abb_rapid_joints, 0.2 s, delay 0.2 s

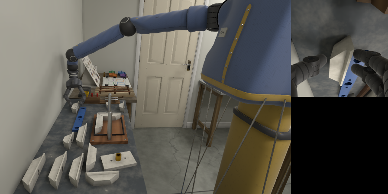R joints 83 40 -129 43 -53 53 -77, 859 -565 42, -11 45 -88, -99 -3 11, 47, tips 0 -35 177, 15 34 178, -15 34 178. Torso joints 898. Camera 671 725 551, -22 -92 -33, -97 20 9
MoveAbsJ [82.7,40.4,-129.1,43.0,-53.1,53.4,-76.6], vmax, fine, tool0;
g_MoveTo 47.0;
Set_thumb [0.0,-35.4,176.7];
Set_index [15.2,34.4,178.1];
Set_middle [-15.2,33.7,178.3];
Set_torso [897.6];

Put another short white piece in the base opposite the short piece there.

MoveAbsJ [82.0,40.3,-128.8,42.6,-52.6,53.1,-76.5], vmax, fine, tool0;
g_MoveTo 47.2;
Set_thumb [0.0,-35.8,176.2];
Set_index [15.2,34.9,178.5];
Set_middle [-15.2,34.0,178.3];
